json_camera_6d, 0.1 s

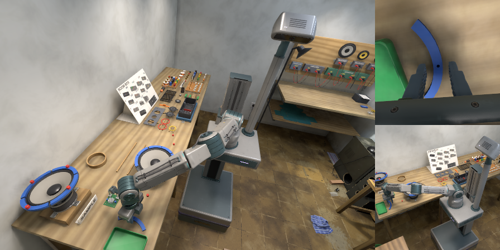R -240 404 776, -10 78 61, 34 -55 76, 32. Base. Camera 848, 10 -78 -62
{"arm": {"position": [-0.240, 0.404, 0.776], "rotation": [-0.937, -0.284, 0.205, 0.335, -0.554, 0.762], "gripper": 0.032}, "base": [0.000, 0.000, 0.000]}

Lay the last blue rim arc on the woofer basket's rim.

{"arm": {"position": [-0.241, 0.416, 0.785], "rotation": [-0.936, -0.287, 0.205, 0.337, -0.554, 0.762], "gripper": 0.032}, "base": [0.000, 0.000, 0.000]}
